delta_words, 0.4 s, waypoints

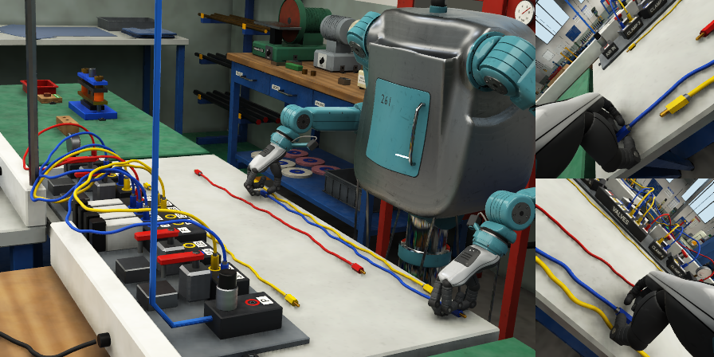R 25 631 2018, 4 100 2, -88 5 -47, 10, tips 18 29 106, 18 65 107, 6 43 74. L 382 638 1363, 4 100 2, 85 -4 53, 13, tips 17 -27 107, 18 -66 106, 6 -43 74. Base. Camera 633, 2 28 96, 100 -6 0

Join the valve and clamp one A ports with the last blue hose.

R left 9 near 5 tipaway 0 open 1t500500500i500500500m500500499 L right 1 down 3 tipaway 0 open 2t500500500i499496503m500500500 B500500500
